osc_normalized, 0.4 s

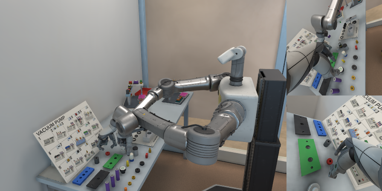R 733 247 820, 0 1 -100, 80 60 0, 22, tips 15 24 122, 17 77 124, 7 47 80, -10 43 71. L 545 378 931, 0 0 -100, -59 81 0, 18, tips 15 -27 134, 17 -75 135, 7 -47 80, -11 -44 71. Base. Camera 145 1240 1583, 31 -88 -36, -95 -31 -5

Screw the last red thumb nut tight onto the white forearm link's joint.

[0.008, 0.032, -0.009, -0.007, -0.005, 0.022, 0.57, 0.000, 0.000, 0.000, 0.000, 0.000, 0.000, 0.000, 0.000, 0.000, 0.000, 0.000, 0.000, 0.000, -0.002, 0.001, 0.000, 0.000, 0.000, 0.65, 0.000, 0.000, 0.000, 0.000, 0.000, 0.000, 0.000, 0.000, 0.000, 0.000, 0.000, 0.000, 0.000, 0.000, 0.000]
